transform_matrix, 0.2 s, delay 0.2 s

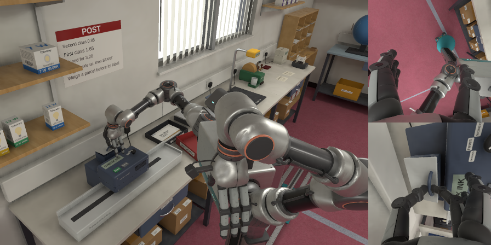R 523 -522 1112, 15 -17 -97, -61 76 -23, 3, tips 0 -12 144, 23 78 145, 0 8 146, -23 78 145. L 266 404 1584, 0 0 -100, 0 -100 0, 126, tips 0 76 145, 23 -74 147, 0 -74 147, -23 -74 147. Base. Camera 491 822 2079, -24 -82 -52, -97 24 6
right matrix: -0.781 -0.607 0.145 0.523 -0.624 0.762 -0.174 -0.522 -0.005 -0.227 -0.974 1.112; gripper: 0.003; thumb: 0.000 -0.012 0.144; index: 0.023 0.078 0.145; middle: 0.000 0.008 0.146; ring: -0.023 0.078 0.145
left matrix: 1.000 0.000 0.000 0.266 0.000 -1.000 0.000 0.404 0.000 0.000 -1.000 1.584; gripper: 0.126; thumb: 0.000 0.076 0.145; index: 0.023 -0.074 0.147; middle: 0.000 -0.074 0.147; ring: -0.023 -0.074 0.147
base: 0.000 0.000 0.000

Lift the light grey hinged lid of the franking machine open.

right matrix: -0.781 -0.622 0.053 0.538 -0.624 0.778 -0.068 -0.540 0.001 -0.086 -0.996 1.140; gripper: 0.000; thumb: 0.000 -0.002 0.140; middle: 0.000 -0.006 0.139; ring: -0.023 0.079 0.145
left matrix: 1.000 0.000 0.001 0.266 0.000 -1.000 0.000 0.404 0.001 0.000 -1.000 1.584
